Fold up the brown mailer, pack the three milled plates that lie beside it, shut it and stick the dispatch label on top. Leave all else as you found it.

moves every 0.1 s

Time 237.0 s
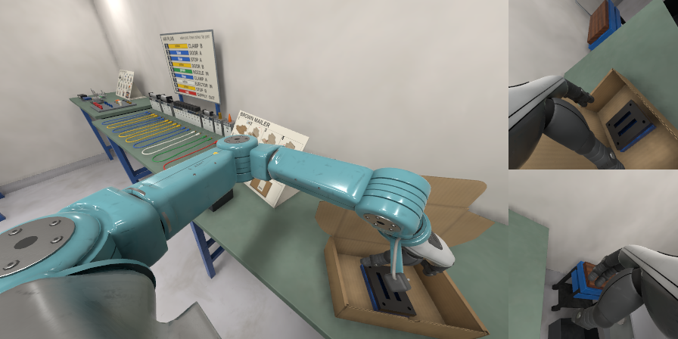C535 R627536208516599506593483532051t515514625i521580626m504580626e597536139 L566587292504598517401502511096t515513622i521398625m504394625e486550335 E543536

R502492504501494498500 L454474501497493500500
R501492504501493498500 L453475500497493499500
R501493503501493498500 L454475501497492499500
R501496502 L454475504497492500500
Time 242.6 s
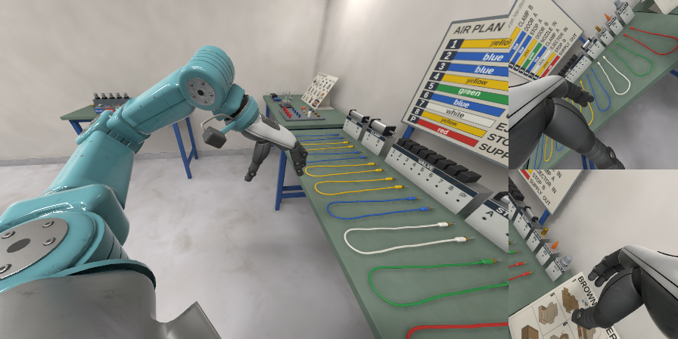C535 R628533210519598509589479541051t515514625i521580626m504580626e594536133 L507556326504599510401506484096t515513623i521397625m504394625e419540334 E543536

B561525546
B560524545
B558523544
B555521541
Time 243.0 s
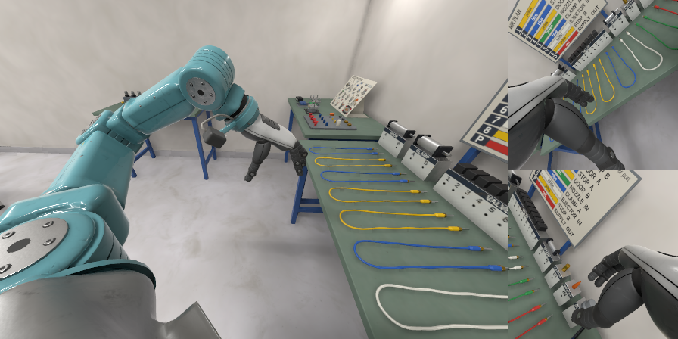C535 R628532210519598509589479541051t515514625i521580626m504580626e594536134 L507556326504599510401506484096t515513623i521396625m504394625e419540335 E543536

B550519537
B544517533
B537514528
B529511522
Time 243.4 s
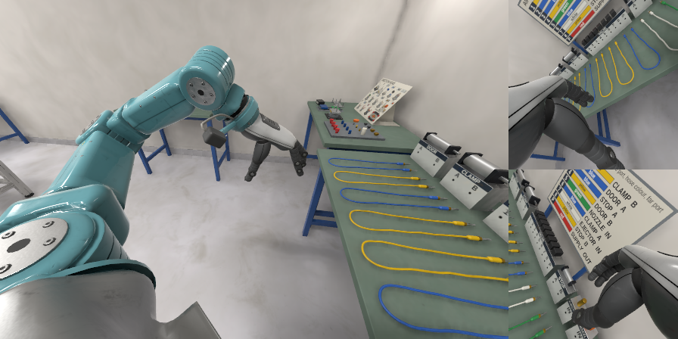C535 R628532210519598508589479541051t515514625i521580626m504580626e595536136 L507556326504599509401506484096t515513623i521396625m504394625e418540335 E543536

B520508516
B511504509
hold
hold
